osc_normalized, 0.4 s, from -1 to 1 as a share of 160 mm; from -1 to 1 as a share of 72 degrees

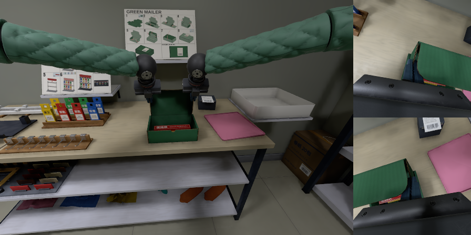R 815 -144 192, 55 -5 -84, -8 -100 0, 2. L 817 71 190, 54 4 -84, 7 -100 0, 2. Base. Head -5 29. Camera 151 -7 457, 87 -7 -49, -8 -100 0

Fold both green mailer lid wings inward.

[-0.254, 0.010, -0.213, 0.003, -0.346, -0.037, 1.00, -0.252, -0.010, -0.213, -0.011, -0.343, 0.039, 1.00, 0.000, 0.000, 0.000, 0.000, 0.000]
